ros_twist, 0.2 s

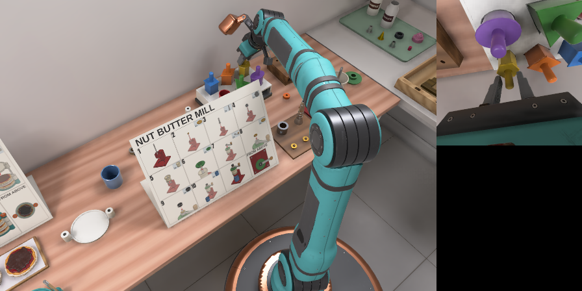R 667 -371 130, 44 -4 -90, 9 100 0, 32. Base. Camera -11 463 1006, 42 -43 -80, -72 -70 0

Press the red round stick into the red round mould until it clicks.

twist: {linear: {x: -0.001, y: 0.000, z: 0.076}, angular: {x: 0.00, y: 0.00, z: 0.00}}
gripper: {position: 0.032}
cmd_vel: {linear: {x: 0.000, y: 0.000}, angular: {z: 0.00}}
